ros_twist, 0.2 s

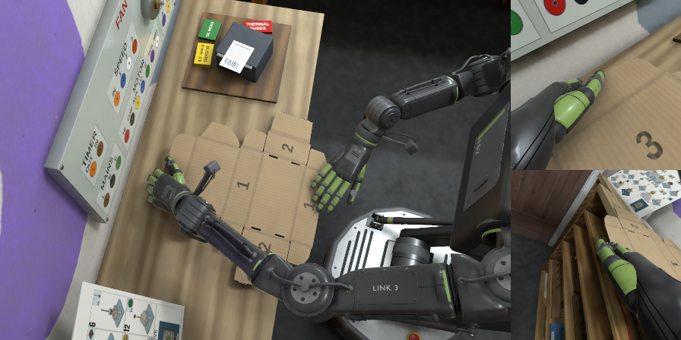R 305 -43 754, 7 19 -98, 32 92 21, 30, tips 55 104 74, 26 144 97, 4 153 102, -17 144 98, -40 122 85. L 685 110 816, -2 -38 -92, -99 15 -4, 0, tips 64 -95 80, 23 -80 105, 5 -84 111, -13 -78 106, -32 -69 91. Base. Camera 378 484 1973, 12 -38 -92, -95 -31 1

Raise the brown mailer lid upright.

right_twist: {linear: {x: 0.002, y: 0.000, z: 0.068}, angular: {x: 0.00, y: 0.00, z: 0.00}}
right_gripper: {position: 0.030}
right_thumb: {thumb_x: 0.000, thumb_y: 0.000, thumb_z: 0.000}
right_index: {index_x: 0.000, index_y: 0.000, index_z: 0.000}
right_middle: {middle_x: 0.000, middle_y: 0.000, middle_z: 0.000}
right_ring: {ring_x: 0.000, ring_y: -0.007, ring_z: 0.004}
right_little: {little_x: 0.000, little_y: 0.000, little_z: 0.000}
left_twist: {linear: {x: -0.003, y: -0.001, z: 0.001}, angular: {x: 0.01, y: 0.02, z: -0.01}}
left_gripper: {position: 0.000}
left_thumb: {thumb_x: 0.000, thumb_y: 0.000, thumb_z: 0.000}
left_index: {index_x: 0.000, index_y: 0.000, index_z: 0.000}
left_middle: {middle_x: 0.000, middle_y: 0.000, middle_z: 0.000}
left_ring: {ring_x: 0.000, ring_y: 0.000, ring_z: 0.000}
left_little: {little_x: 0.000, little_y: 0.000, little_z: 0.000}
cmd_vel: {linear: {x: 0.000, y: 0.000}, angular: {z: 0.00}}
